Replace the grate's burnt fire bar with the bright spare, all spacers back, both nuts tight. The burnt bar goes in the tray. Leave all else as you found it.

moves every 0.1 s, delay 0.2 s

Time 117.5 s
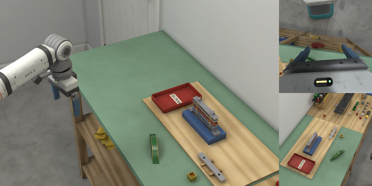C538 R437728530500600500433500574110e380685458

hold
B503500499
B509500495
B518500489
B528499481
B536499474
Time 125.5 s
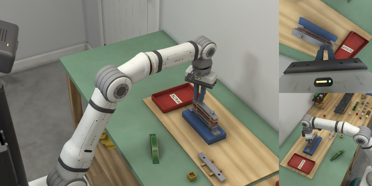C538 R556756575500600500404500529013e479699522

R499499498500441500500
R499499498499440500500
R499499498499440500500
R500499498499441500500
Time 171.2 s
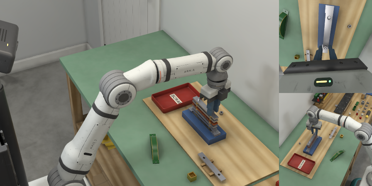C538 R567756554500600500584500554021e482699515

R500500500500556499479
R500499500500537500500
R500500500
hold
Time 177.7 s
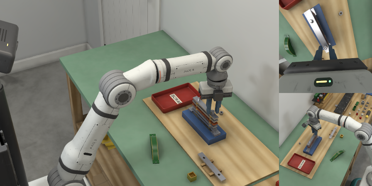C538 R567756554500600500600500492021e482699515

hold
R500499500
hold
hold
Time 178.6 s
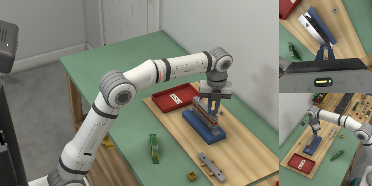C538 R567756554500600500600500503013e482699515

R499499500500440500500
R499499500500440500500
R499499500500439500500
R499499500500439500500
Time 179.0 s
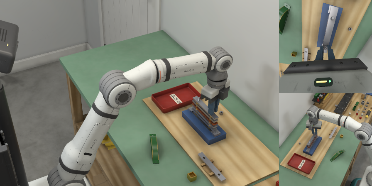C538 R567755554500600500562500578013e482699515

R499499499500439500500
R499499499500440500500
R499499499500440500500
R499499499500439501500
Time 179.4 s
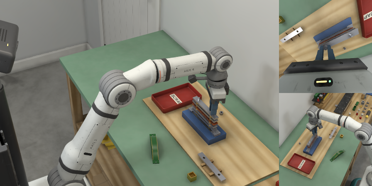C538 R567755555500600500479500598013e482698515

R499499499500439500500
R499499499500440500500
R499499499500440500500
R499499499499439500500
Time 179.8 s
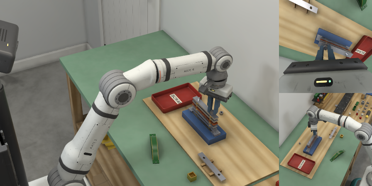C538 R567755555500600501412500547013e482698515

R499499499500439500500
R500499499500440500500
R500499499500440500500
R500499499500439500500
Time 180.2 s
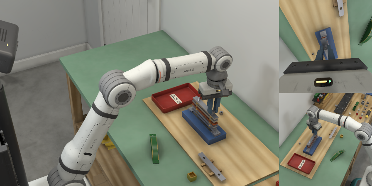C538 R566755555500600501407500463013e482698515

R500499499500439500500
R500499499500439500500
R500499499500440500500
R500499499500453500500
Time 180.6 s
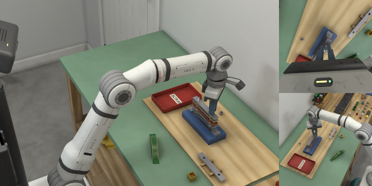C538 R566755555500600500469500405013e482699515

R500499499500476500500
R500499499500493500500
hold
hold
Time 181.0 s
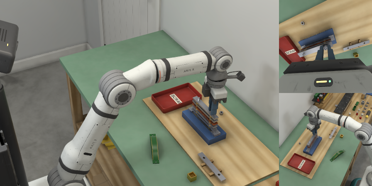C538 R566755554500600500522500402013e482698515

R500499499500500500510
R500499499500500500508
hold
hold
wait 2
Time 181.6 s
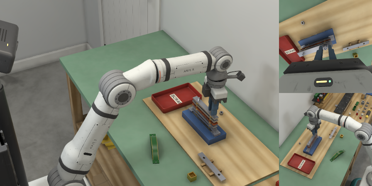C538 R566755554500600500523500403021e482698515

R500500500500513500500
R500500501500536500500
R500500500500554500500
R500500500500560500500
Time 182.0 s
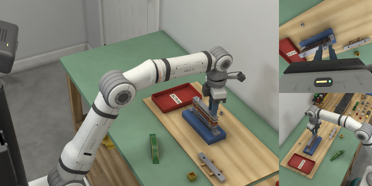C538 R566755554500600500510500400021e482698515

R500500500500561500500
R500500500499561500500
R500500500499560500500
R500499500500560500500
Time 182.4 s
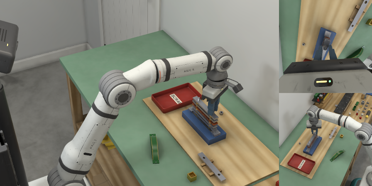C538 R567755554500600500431500428021e482698515

R500499500500561500500
R500500500500561500500
R500500500500560500500
R499500500500560500500
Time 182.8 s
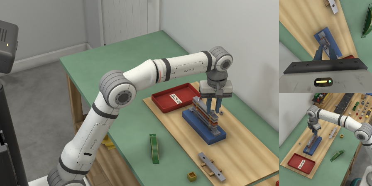C538 R567755554500600500400500507021e482699515

R499499500500561500500
R500500500500561500500
R500500500500560500500
R500500499500560500500
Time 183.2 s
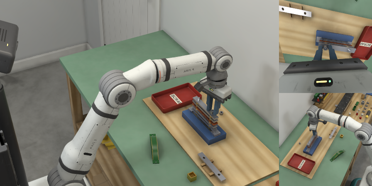C538 R566755554500600500441500581021e482699515

R500500500500561500500
R500499500500561500500
R500500500500560500500
R500500500500560500500
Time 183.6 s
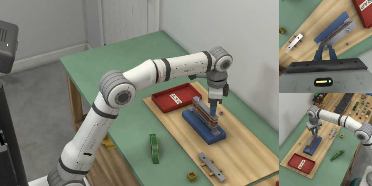C538 R567755554500600500534500594021e482699515

R500500500500561500500
R500499500500561500500
R500499500500560500500
R500500500500560500500
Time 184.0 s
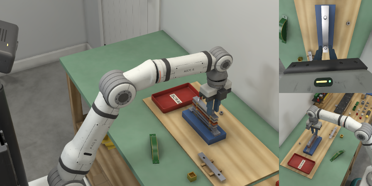C538 R567755554500600500590500544021e482699515

R500500500500548500479
R499500500500525500500
hold
hold
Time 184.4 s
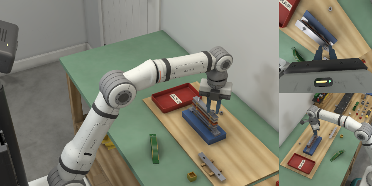C538 R567755554500600500596500472018e482699515

hold
hold
R500500500500487500500
R500500500500464500500
R500499500500447500500
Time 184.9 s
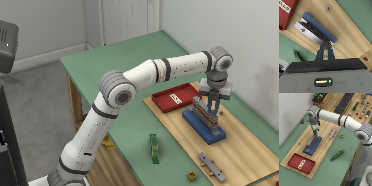C538 R567755554500600500596500472013e482698515

R500499500500441500500
R500499500500441500500
R499499500500441500500
R499499500500440500500
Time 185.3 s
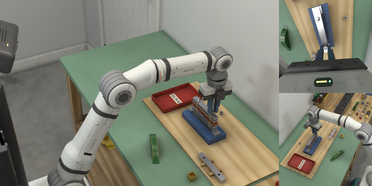C538 R567755554500600500590500544013e482699515

R499499500500440500500
R499499500500440500500
R499499499500441500500
R499499499500441500500
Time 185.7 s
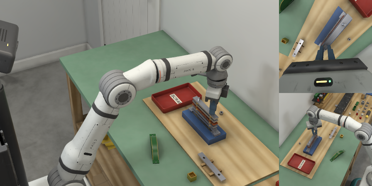C538 R567755554500600500525500597013e482699515

R499499499500440501500
R499499499500440501500
R499499499500441500500
R499499499500441500500
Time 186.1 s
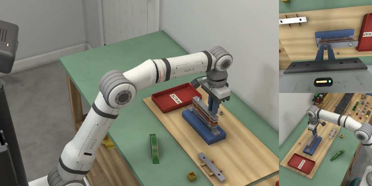C538 R567755555500600500435500576013e482699515

R499499499500440500500
R499499499500440500500
R500499499500440500500
R500499499500441500500
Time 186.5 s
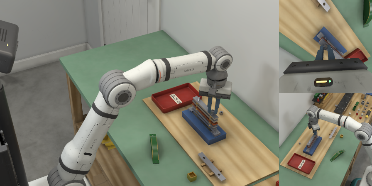C538 R567755555500600500401500511013e482698515

R500499499500441500500
R500499499500440500500
R500499499500440500500
R500499499500440500500
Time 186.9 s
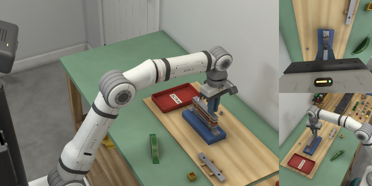C538 R566755555500600500427500432013e482698515

R500499499500441500500
R500500500500454500500
R500500500500476500500
hold
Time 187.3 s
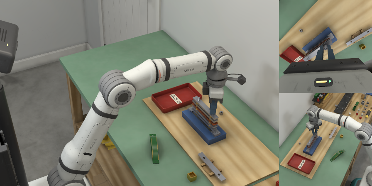C538 R566755554500600500502500400013e482698515

hold
hold
R500497500
R500495500
hold
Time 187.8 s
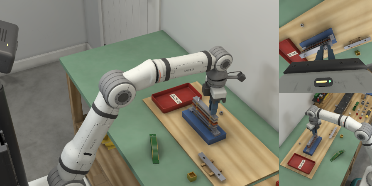C538 R567755554500600500514500401013e482698515

hold
hold
R499493499
R501486498
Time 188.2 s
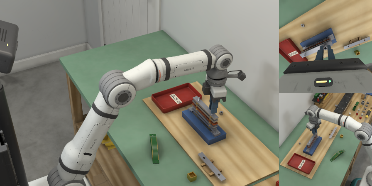C538 R567754554500600500514500401013e482699515

R506481493500504500500
R512484487500509500500
R518500480500514500500
R521518476500516500500
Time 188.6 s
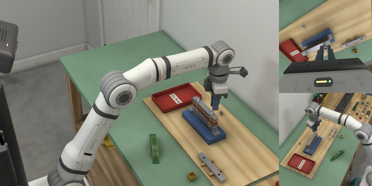C538 R568748553500600500510500401013e483699514

R520525478500514500500
R514521483500510500500
R509516489499507500500
R509516490499507500500
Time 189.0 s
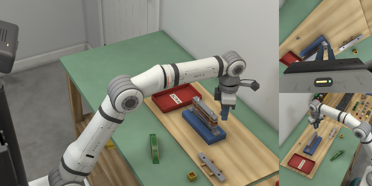C538 R577755543500600501489501401013e489702512

R513523485500510500500
R517532480500513500500
R520538477500515500500
R518538480500514499500
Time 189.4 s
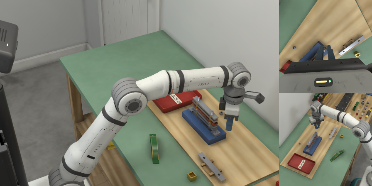C538 R581763538500600500477500403013e491703511

R512533485500509499500
R506526492500505499500
R502518497
R501510499
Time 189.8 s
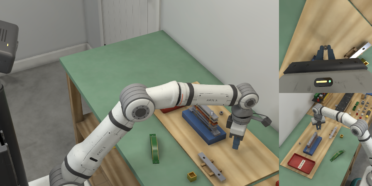C538 R587778531500600500461500408013e497707508

R500504500
hold
hold
hold
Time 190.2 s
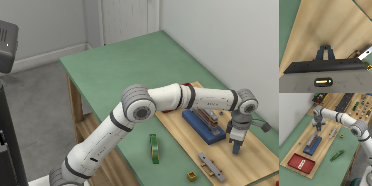C538 R588782530500600500460500408013e498708508

hold
R500499500500500500517
hold
hold
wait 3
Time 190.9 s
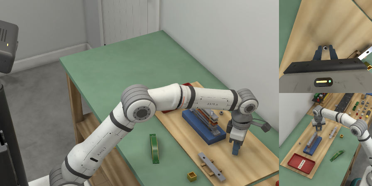C538 R588782530500600500460500408029e498708508

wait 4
R499493501
R498485502500501500504
R492474509500505500500
R486466517500510500500
R481460525500514500500
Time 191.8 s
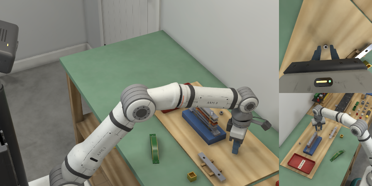C538 R588779531500600500460500408030e498707508

R479458528500516500500
R478458529500516501500
R477457529500516501500
R476459530500517500500
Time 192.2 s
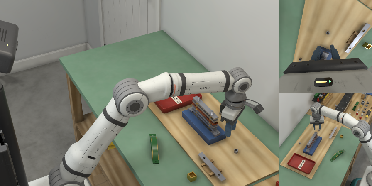C538 R580764540501600500444500417034e492703511

R475461532500518500500
R474468533500519500500
R475480533500519501500
R479501526500515501500
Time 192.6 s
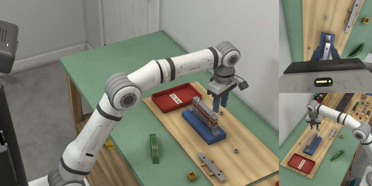C538 R570746552501600500425500433034e486701515

R486520517500510500500
R493525508500505500500
R497519503
R500510500
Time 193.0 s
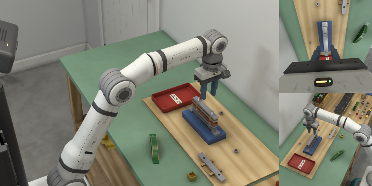C538 R561747564500600499412500452034e481699518

hold
R500500500
hold
hold
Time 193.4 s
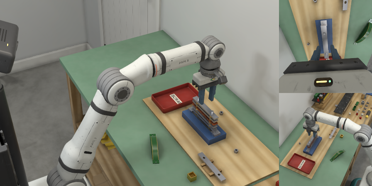C538 R561750564500600500412500453034e480699518

R500506500
R500513500
R500521500
R500525500
R500522500
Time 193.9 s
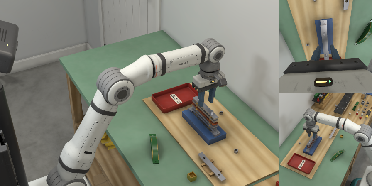C538 R561754564500600500412500453034e480699518

R500514500
R499506500
hold
hold
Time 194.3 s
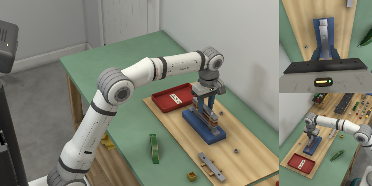C538 R561762564500600500412500453034e481699518

R500500500501500500466
hold
hold
hold
hold
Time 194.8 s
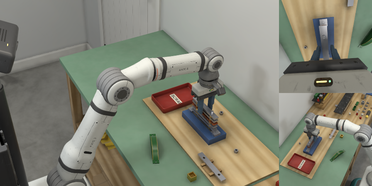C538 R561762564500600501412500453029e480698518

hold
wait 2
R500495500
R500490500
R500483500
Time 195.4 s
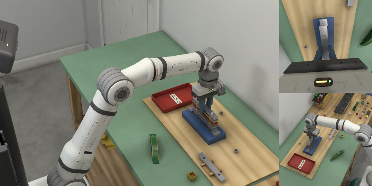C538 R561762564500600500412500453020e480698518

R500478500
R499474499
R498473499
R494478496
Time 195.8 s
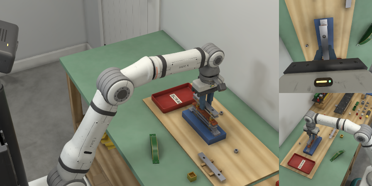C538 R561757564500600500412500453020e480698518

R489487494
R482503491
R478518489
R476532487
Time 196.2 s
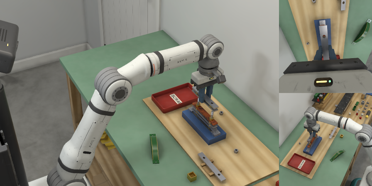C538 R559748563500600500412500453020e478697517

R475539486
R475542486
R476541487
R480538490
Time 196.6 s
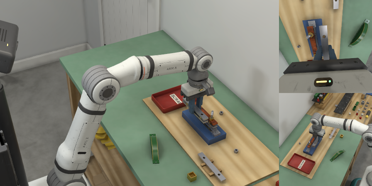C538 R549760558500600501412500453020e469692512

R484532492
R491525495
R497518498
R500512500
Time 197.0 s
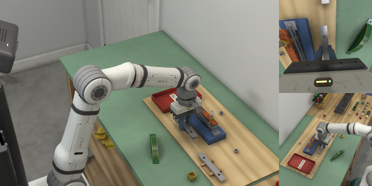C538 R541777554500600501412500453020e464690509

R500507500
R499503500
R500500500
hold
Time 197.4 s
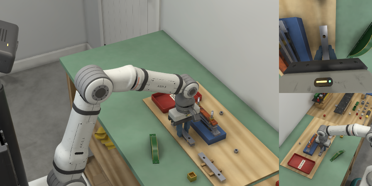C538 R540783553500600500412500453020e465690510

hold
R500499500500500500514
hold
hold
hold
